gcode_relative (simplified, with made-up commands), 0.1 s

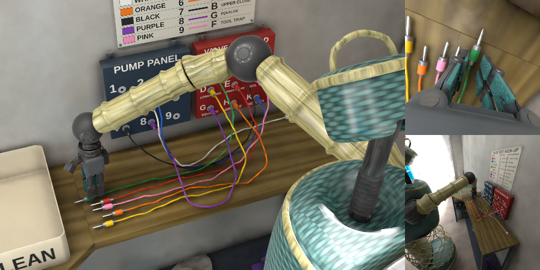R 769 281 842, 1 5 -100, 100 -7 0, 23. Base. Camera -369 601 2007, 65 -40 -64, -52 -86 1

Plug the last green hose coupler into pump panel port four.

G91 G1 X0.3 Y0.1 Z-5.2 A0.0 B0.0 C0.0 S23.2
